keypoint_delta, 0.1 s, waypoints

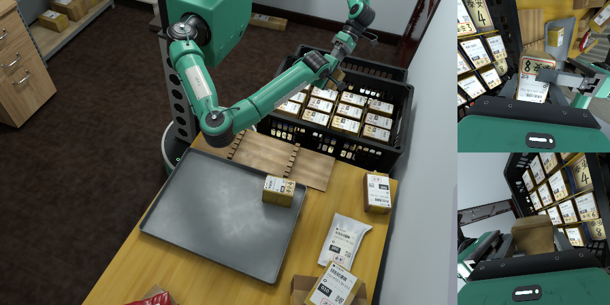R 373 891 1041, 48 70 53, -47 72 -52, 74. L 375 880 1083, -47 71 -52, -48 -70 -53, 63. Base. Camera 1916, 0 79 61, 100 0 0

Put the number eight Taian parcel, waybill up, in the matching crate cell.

R501500499497502500501496505 L499500500504503502499497497 B500500500
